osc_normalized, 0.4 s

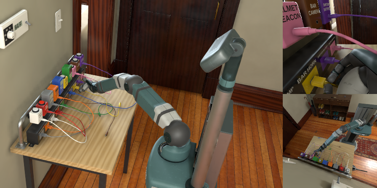R 709 -532 25, 76 4 -64, 5 -100 0, 0, tips 18 36 106, 18 57 107, 6 43 74. Base. Camera 61 1162 1216, 12 -83 -55, -97 -22 11

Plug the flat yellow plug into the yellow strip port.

[0.066, 0.016, 0.009, 0.000, 0.000, 0.014, 0.99, 0.000, 0.000, 0.000, 0.002, 0.006, 0.005, 0.000, 0.000, 0.000, -0.002, 0.000, -0.003]
